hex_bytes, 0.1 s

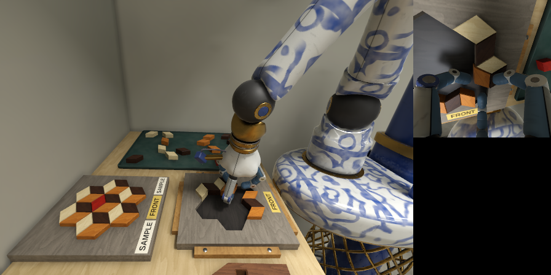R 88 314 389, 1 97 25, 43 -23 87, 39, tips 0 -29 132, 24 15 133, -21 12 131. Base. Camera 338, 2 41 91, 100 -5 0

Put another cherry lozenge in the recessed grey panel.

800800800800800800B378008008008008008007F980280C800800800
